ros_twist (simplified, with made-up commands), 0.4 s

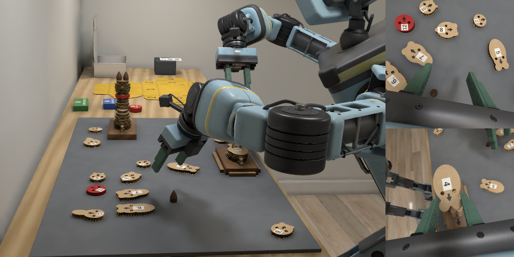R 421 -48 217, -21 60 -78, 94 34 1, 39. L 544 224 87, 46 -30 -84, -56 -83 0, 64. Base. Camera 272 1290 515, 19 -94 -30, -98 -21 4

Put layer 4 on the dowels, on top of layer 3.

right_twist: {linear: {x: 0.000, y: 0.000, z: 0.000}, angular: {x: 0.00, y: 0.00, z: 0.00}}
right_gripper: {position: 0.030}
left_twist: {linear: {x: 0.054, y: 0.160, z: -0.007}, angular: {x: -0.01, y: 0.00, z: 1.40}}
left_gripper: {position: 0.064}
cmd_vel: {linear: {x: 0.000, y: 0.000}, angular: {z: 0.000}}
